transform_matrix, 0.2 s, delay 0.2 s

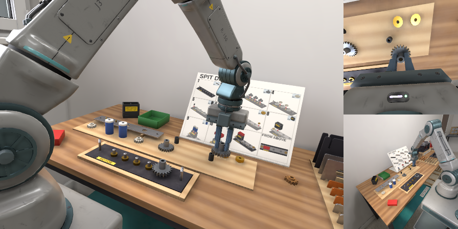R 522 -229 940, 1 -1 -100, -5 -100 1, 19. Base. Camera -69 -311 1220, 87 38 -32, 43 -90 9
matrix: 0.999 -0.046 0.006 0.522 -0.046 -0.999 -0.008 -0.229 0.006 0.008 -1.000 0.940; gripper: 0.019
base: 0.000 0.000 0.000

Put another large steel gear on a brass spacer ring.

matrix: 1.000 -0.002 0.008 0.468 -0.002 -1.000 -0.002 -0.135 0.008 0.001 -1.000 0.947; gripper: 0.010
